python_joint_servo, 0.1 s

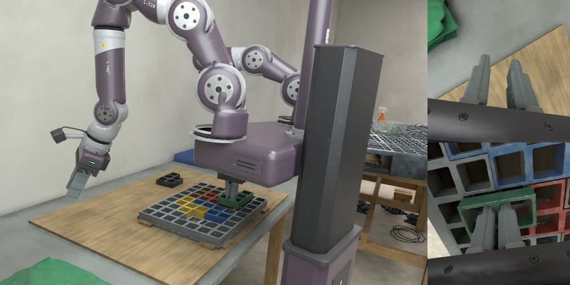R joints -22 61 19 134 -1 -33 101, 231 -119 65, -1 1 -100, 98 19 0, 8. L joints 34 29 28 126 1 -27 -149, 350 384 184, 35 24 -91, 87 -44 22, 25. Torso joints 818. Base. Camera -408 768 496, 62 -75 -21, -76 -65 8
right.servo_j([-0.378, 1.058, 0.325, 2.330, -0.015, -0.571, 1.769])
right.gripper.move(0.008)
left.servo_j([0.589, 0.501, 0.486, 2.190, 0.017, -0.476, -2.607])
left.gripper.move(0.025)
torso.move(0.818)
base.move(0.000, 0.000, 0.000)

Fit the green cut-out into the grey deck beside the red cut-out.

right.servo_j([-0.378, 1.077, 0.331, 2.314, -0.015, -0.580, 1.767])
right.gripper.move(0.000)
